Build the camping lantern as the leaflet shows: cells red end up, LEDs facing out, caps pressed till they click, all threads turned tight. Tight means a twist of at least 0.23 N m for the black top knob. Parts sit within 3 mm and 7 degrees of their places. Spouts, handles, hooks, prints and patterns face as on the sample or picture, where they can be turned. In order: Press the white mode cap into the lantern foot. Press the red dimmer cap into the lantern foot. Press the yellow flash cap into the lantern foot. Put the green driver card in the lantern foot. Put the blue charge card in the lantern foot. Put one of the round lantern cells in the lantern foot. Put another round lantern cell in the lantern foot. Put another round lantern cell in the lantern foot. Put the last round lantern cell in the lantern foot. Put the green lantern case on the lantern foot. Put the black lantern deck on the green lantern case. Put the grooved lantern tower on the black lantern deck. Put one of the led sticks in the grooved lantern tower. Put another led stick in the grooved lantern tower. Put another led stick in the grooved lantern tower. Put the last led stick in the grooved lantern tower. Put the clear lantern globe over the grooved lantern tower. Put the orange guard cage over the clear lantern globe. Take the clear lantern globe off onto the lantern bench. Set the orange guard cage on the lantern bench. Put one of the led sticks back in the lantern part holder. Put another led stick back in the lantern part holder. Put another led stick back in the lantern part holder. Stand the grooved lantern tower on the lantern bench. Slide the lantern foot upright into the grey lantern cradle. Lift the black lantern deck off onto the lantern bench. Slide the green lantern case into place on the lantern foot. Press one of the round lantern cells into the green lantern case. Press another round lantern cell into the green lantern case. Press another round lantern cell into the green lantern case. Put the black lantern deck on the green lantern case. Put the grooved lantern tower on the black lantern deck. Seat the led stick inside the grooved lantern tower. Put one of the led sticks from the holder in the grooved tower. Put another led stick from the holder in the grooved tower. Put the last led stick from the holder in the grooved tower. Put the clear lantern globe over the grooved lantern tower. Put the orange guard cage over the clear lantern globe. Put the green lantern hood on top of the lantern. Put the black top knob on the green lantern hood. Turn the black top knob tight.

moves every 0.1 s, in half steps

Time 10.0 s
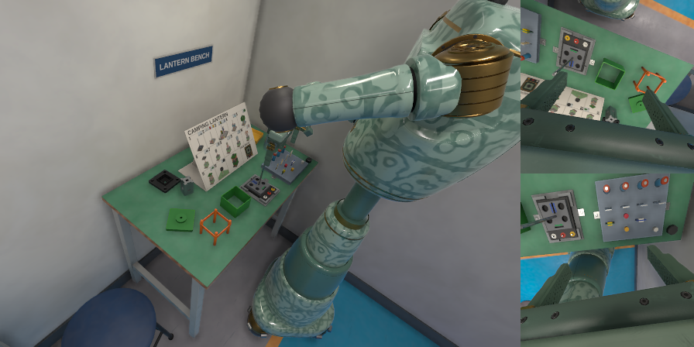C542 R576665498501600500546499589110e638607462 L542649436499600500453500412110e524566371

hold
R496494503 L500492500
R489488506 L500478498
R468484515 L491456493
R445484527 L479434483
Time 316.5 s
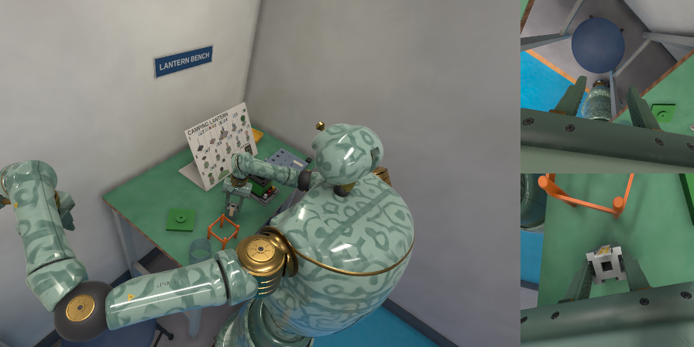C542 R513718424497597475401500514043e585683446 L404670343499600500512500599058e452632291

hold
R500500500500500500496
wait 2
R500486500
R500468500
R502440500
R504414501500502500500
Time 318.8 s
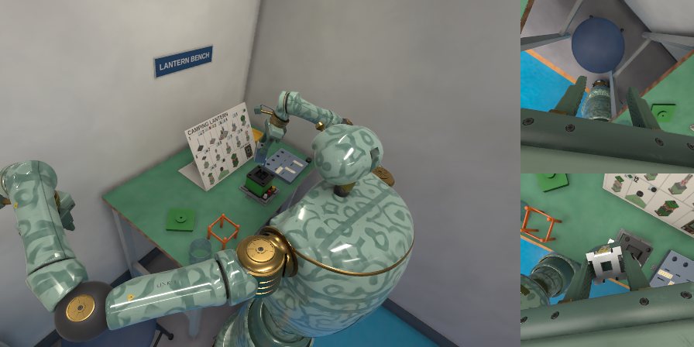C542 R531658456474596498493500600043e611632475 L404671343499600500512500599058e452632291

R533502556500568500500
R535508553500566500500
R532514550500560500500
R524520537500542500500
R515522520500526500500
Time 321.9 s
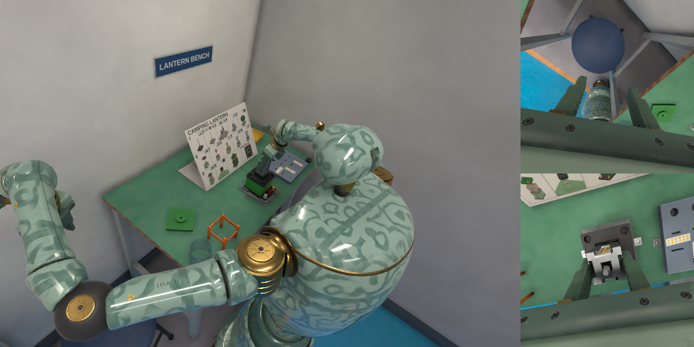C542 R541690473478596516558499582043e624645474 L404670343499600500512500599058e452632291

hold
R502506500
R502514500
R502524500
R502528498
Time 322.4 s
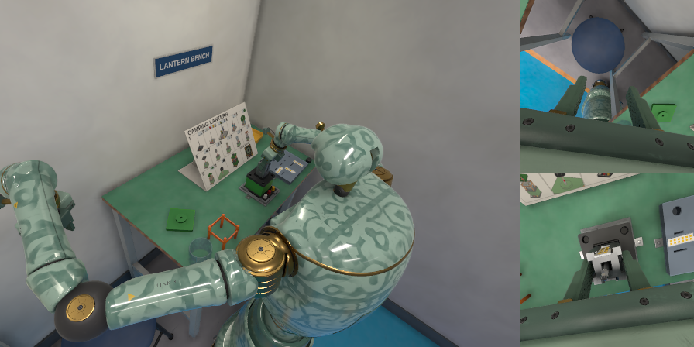C542 R541694473479596516558499582043e625647473 L404670343499600500512500599058e452632291

R502526498
R500518498
R500508500
R502502500
hold
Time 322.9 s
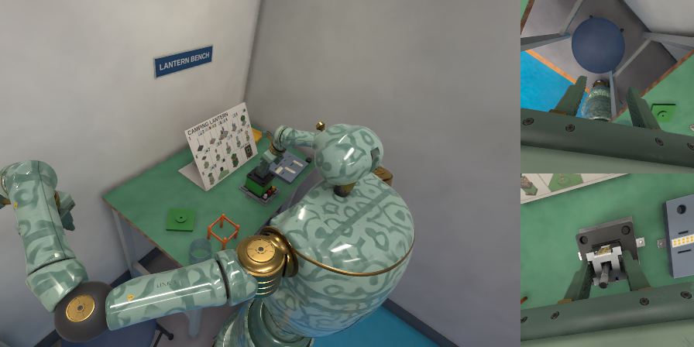C542 R541697473478596516558499582043e625649473 L404670343499600500512500599058e452632291

hold
R502504500500500500512
hold
hold
hold
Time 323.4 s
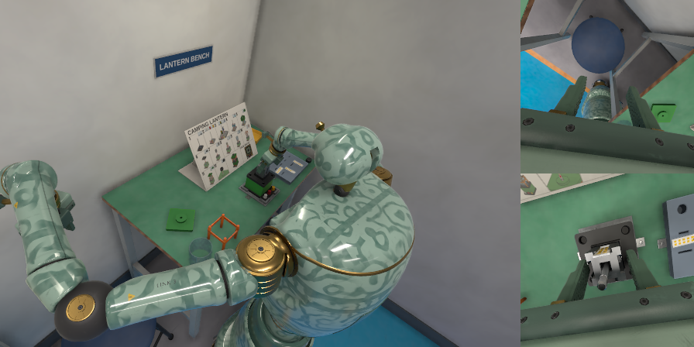C542 R541698473478596516558499582055e625649473 L404670343499600500512500599058e452632291

R500498498
hold
hold
hold
R500486500
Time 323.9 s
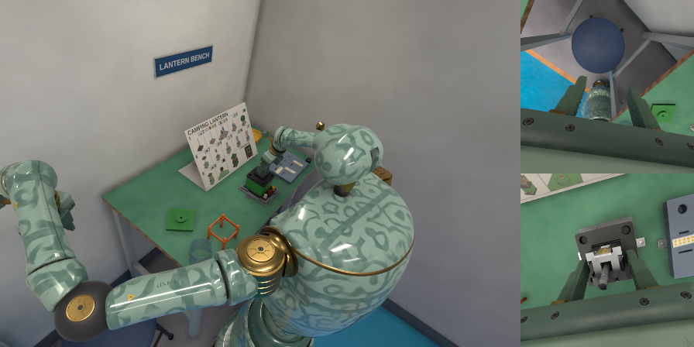C542 R541697473478596516558499582055e625649473 L404670343499600500512500599058e452632291

R500474500
R498472500497500496500
R494476503492500489500
R487478508487500480500
R482482513482500472500
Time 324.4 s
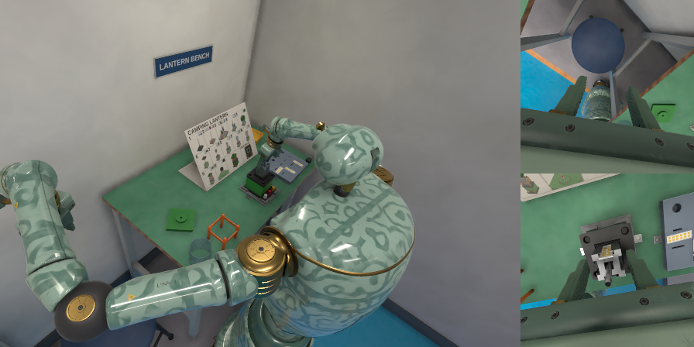C542 R539691474489599508558500582055e619644474 L404670343499600500512500599058e452632291

R483486511482500476500
R491490505487500484478
R498494502495500491500
hold
R500498500
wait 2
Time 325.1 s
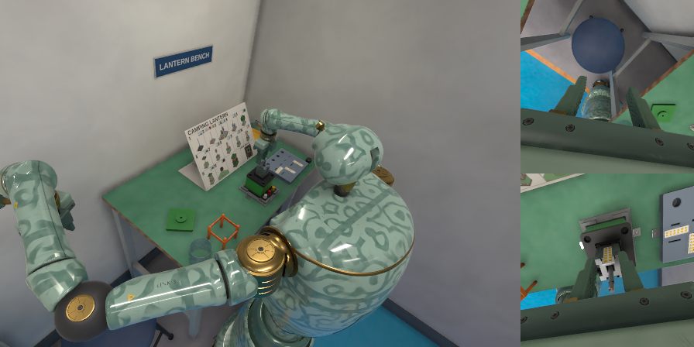C542 R537689475500600500558500582033e610640475 L404670343499600500512500599058e452632291

hold
R502504500
R502508500
R500510500500498502500
R500510500
hold
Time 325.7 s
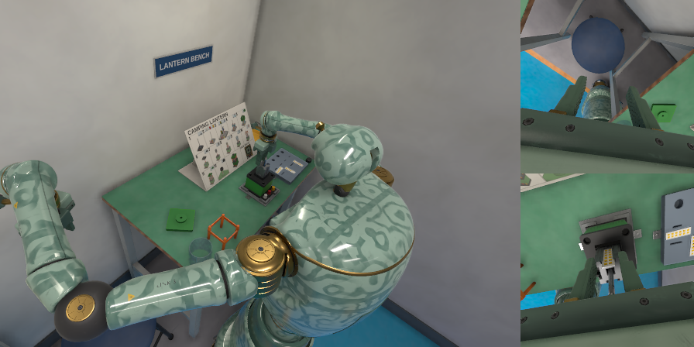C542 R537691475499600500557500582033e610642474 L404670343499600500512500599058e452632291

hold
R502498500500500500483
hold
hold
hold
hold
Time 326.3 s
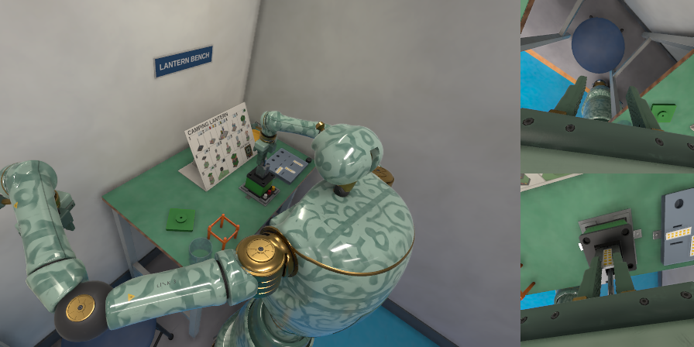C542 R537691475499600500557500582019e610642474 L404670343499600500512500599058e452632291

R500500498502500500496
hold
R500500500500500500500
hold
R502498500
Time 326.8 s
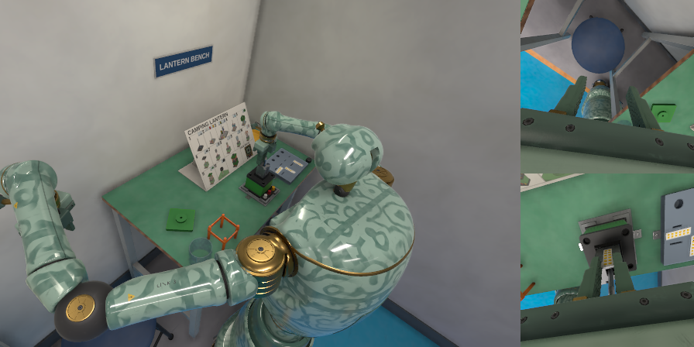C542 R537691475499600501557500582018e610642474 L404670343499600500512500599058e452632291

R502494498
R500490498
R500488498
R500488500
hold
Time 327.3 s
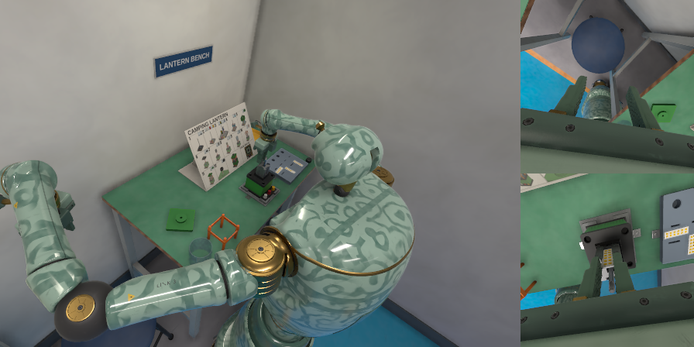C542 R537689475499600501557500582018e610640475 L404670343499600500512500599058e452632291

hold
R502498498
hold
R502500500
R500506500
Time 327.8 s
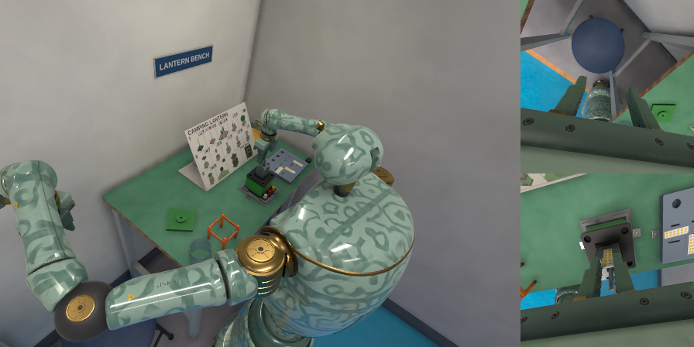C542 R537689475499600501557500582018e610640475 L404670343499600500512500599058e452632291

R500512500
R500514500
R502512500
R502506500
hold
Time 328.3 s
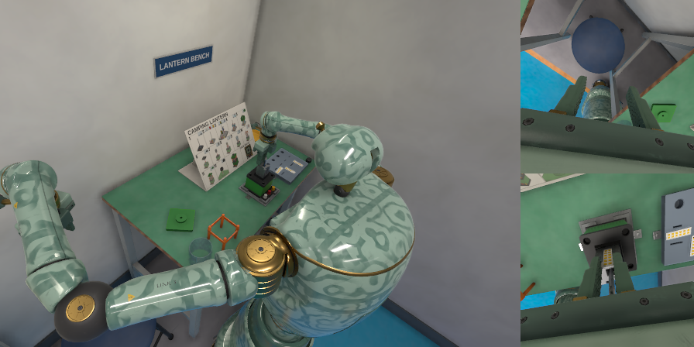C542 R537691475499600501557500582018e610642474 L404670343499600500512500599058e452632291

hold
R500504500500500498510
R500504500500500498508
hold
hold
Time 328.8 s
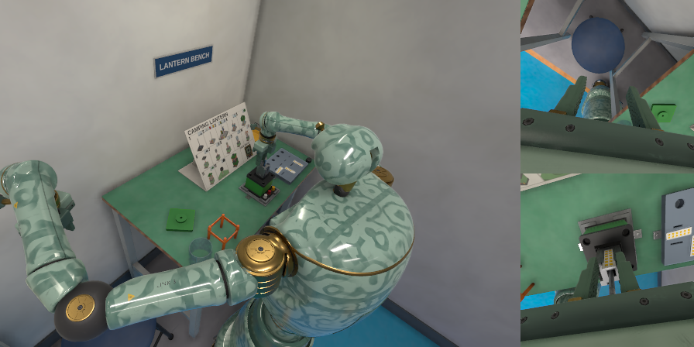C542 R537692475500600501557500582026e610642474 L404670343499600500512500599058e452632291

hold
hold
hold
R502484500 L508502511
R502470502 L520504525
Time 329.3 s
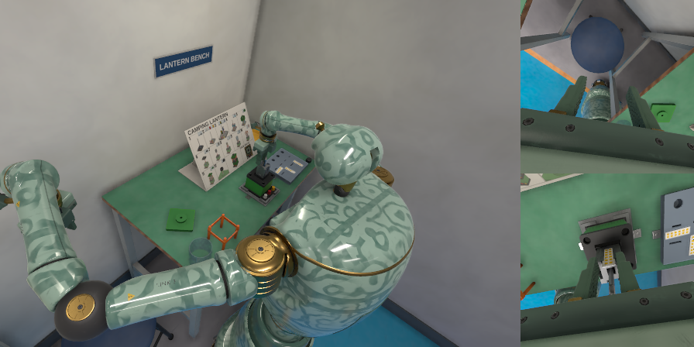C542 R537691475500600501557500582026e610641474 L404671344499600500512500599058e452632291

R500462510 L535510545
R498460525 L549516565
R500468555 L559520580500500498500
R510484577 L561520584
R539506569e529514502 L562522586
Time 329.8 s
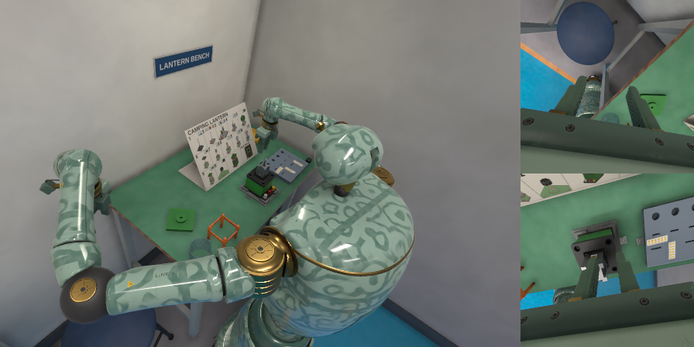C542 R539682488500600500557500582026e609636475 L419676364500600500512500599058e450634298

R564528549 L564524585
R572550523 L563526583
R561562505 L561530582
R538556498 L559538580
R514540498 L557546578
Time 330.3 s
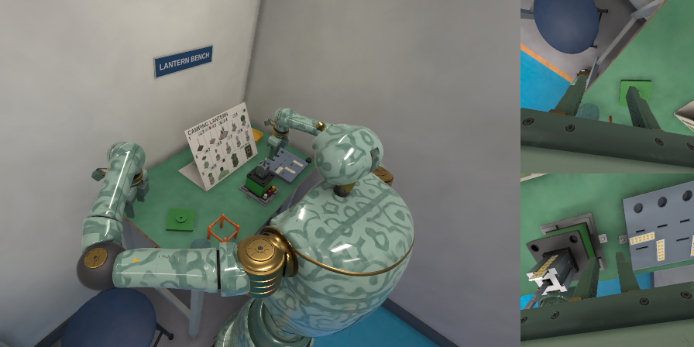C542 R553695492500600501557500582026e623644474 L434684385499600500512500599058e448638314

R504520497 L549554567
L538558553
L525550531
L512536512
L503518504
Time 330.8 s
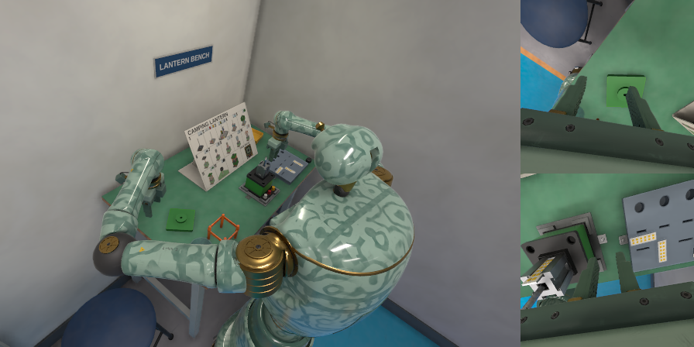C542 R554698492500600501557499582026e624645474 L443698397500600500512500599058e449646325

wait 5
L500498498
hold
hold
hold
B500497501
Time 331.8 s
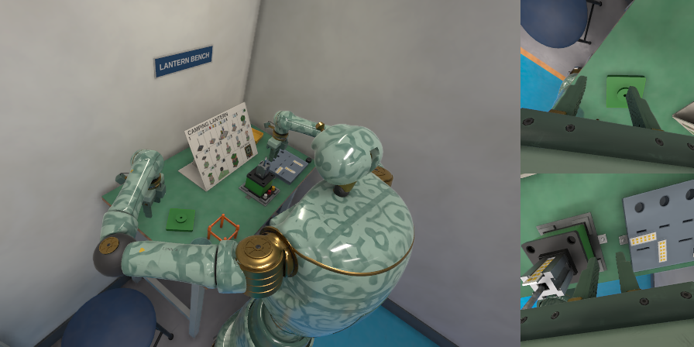C542 R554698492500600501557499582026e624645474 L443698397500600500513500599058e449646325

B500487503
B501473507
B502461510
R505502505 B502453512
B502450513
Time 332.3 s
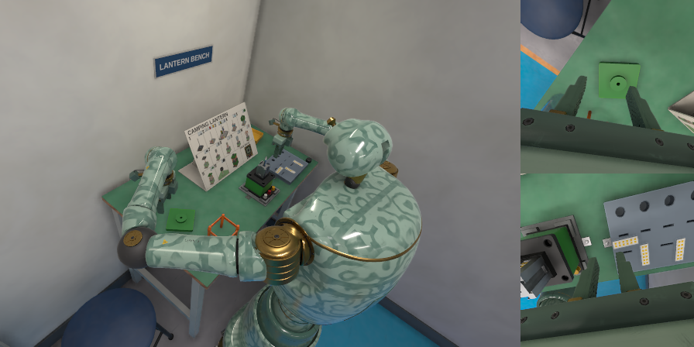C542 R561698502500600501555499584026e632645486 L453698404500600500510500600058e461646332

B502451513
B502456512
B502465509
B501478506
B500491502
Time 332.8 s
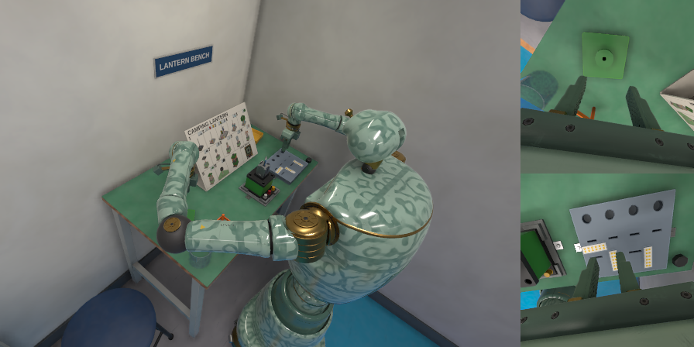C542 R571698516499600500551500586026e641645502 L467698414499600500506500600058e477646341

hold
hold
hold
hold
hold
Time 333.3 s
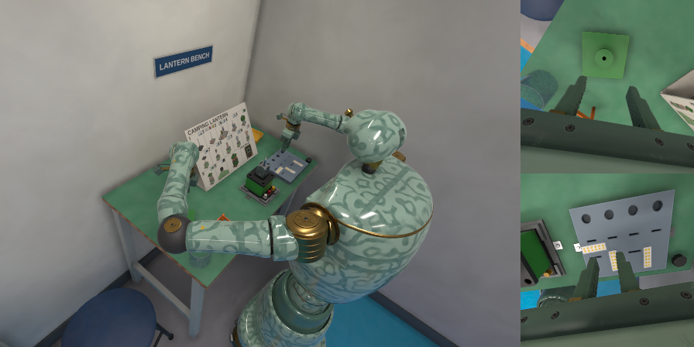C542 R570698516500600501551500586026e642645502 L466698414500600500506500600058e477646342

hold
R508506497497500496504
R515512494495500491500
R522520488489500479500
R528526486481502467500
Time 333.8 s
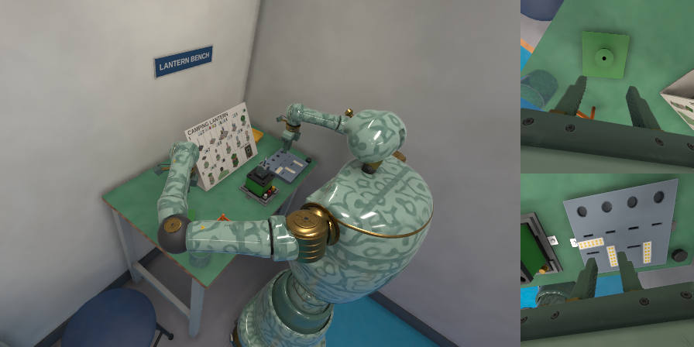C542 R573700515508600496552499586030e640645502 L467698414500600500506500600058e477646342

R532532485473502456500
R532536485470502452500
R526542486475502455500
R521548489478502463500
R513546492486500478500
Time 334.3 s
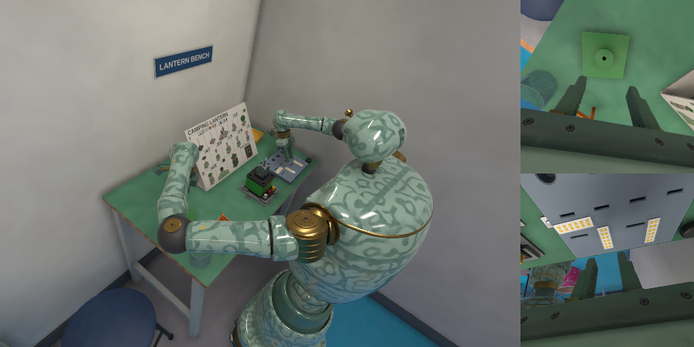C542 R581712511545585472553500585030e621647499 L466698414500600500506500600058e477646342

R506538497495500491500
R504524499
R502512500
R500504500
hold
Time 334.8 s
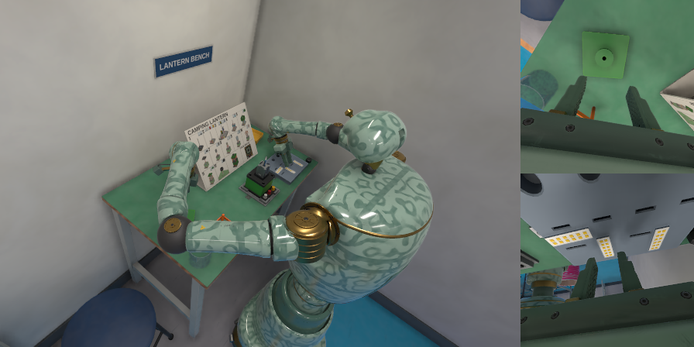C542 R581718510548582470553500585030e618651497 L466698414500600500506500600058e477646342

hold
hold
R500504500499500496500
R500512500497500492500
R500522500492500487500
R500526500489500481500
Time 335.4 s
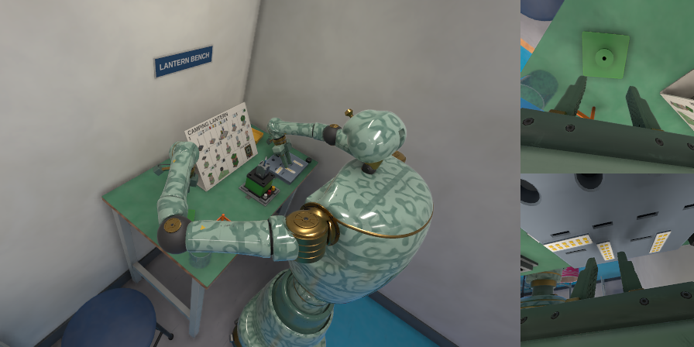C542 R581720511553578467554500584030e612653495 L466698414500600500506500600058e477646342

R500522500491498483500
R500514498496498488500
hold
hold
hold
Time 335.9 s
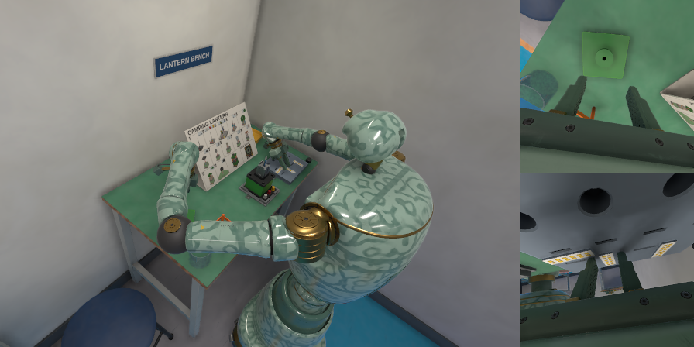C542 R581724510560571464553499585030e600657487 L466698414500600500506500600058e477646342

R502500500500500500485
hold
hold
R500500500
R500500500500500500496
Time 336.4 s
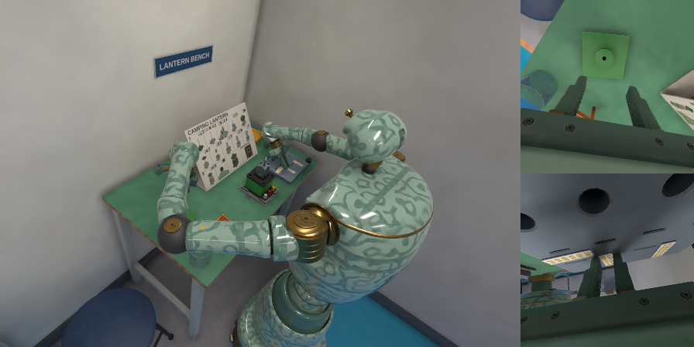C542 R581724510560571463553499585018e600658487 L466698414500600500506500600058e477646342

hold
hold
R502488500
R500470500
R500442498502500502500
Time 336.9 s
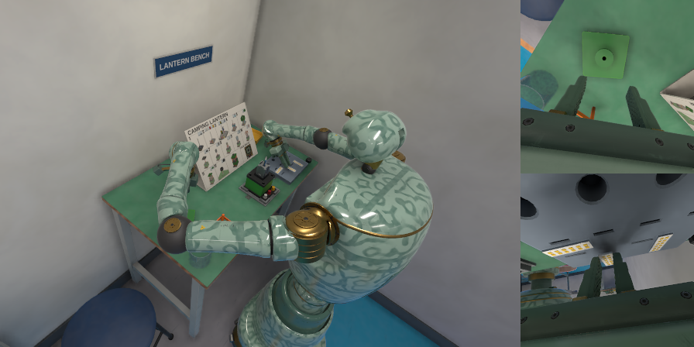C542 R581720510560572464553499585018e602656489 L466698414500600500506500600058e477646342

R499420494503500504500
R498406488504502510500e550414547
R493402481506502513500e551404539
R488402472511502519500e557414530
R482404464514502526500e564432524
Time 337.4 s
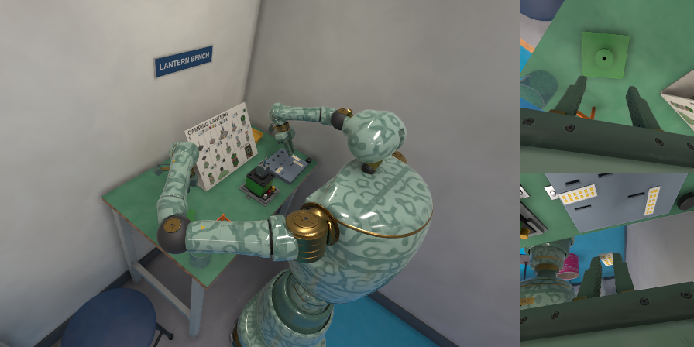C542 R578694506549582471553498585018e617634500 L466698414500600500506500600058e477646342

R475412455520502537500
R468422448525502545500
R461434441530502550500
R458448436533502556500
R459462431535502557500e549510505
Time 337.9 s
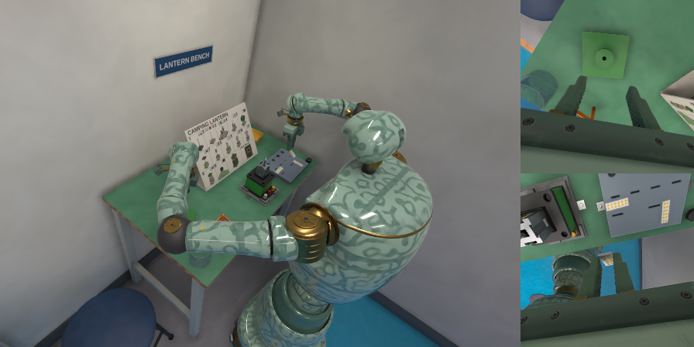C542 R568677491507600497555499584018e635625503 L466698414500600500506500600058e477646342

R459472431535500557500e533520503
R459480433535500557500e516520502
R461488433535502557500
R459496433535502557500
R456500436533500556500
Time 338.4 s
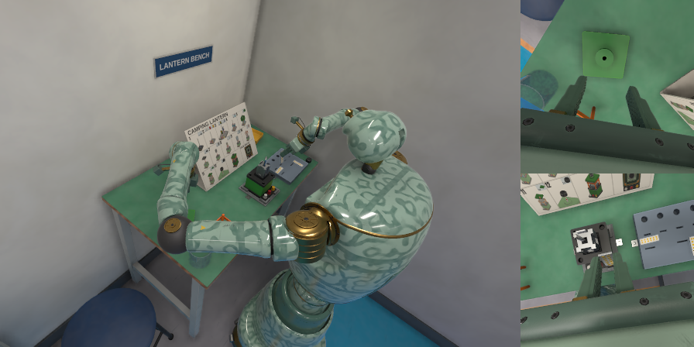C542 R557673473457585530557499582018e636630504 L467698414500600500506500600058e477646342

R449504455527498546500
R444508476520500535500
R458516492511500521500
R478520499505500509500
R492516501
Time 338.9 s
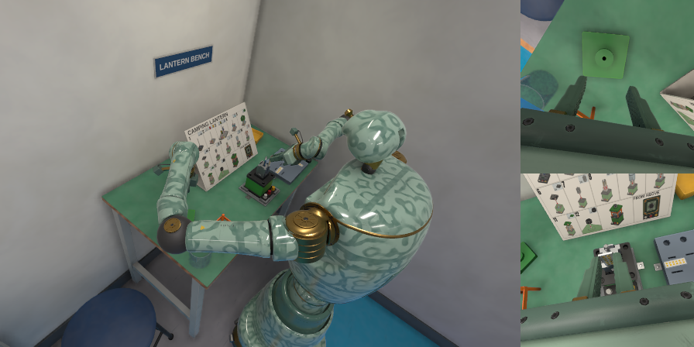C542 R547677468440569540556501583018e626640502 L466698414500600500506500600058e477646342

R498512502
hold
hold
hold
R500506500
R500512502500500498500
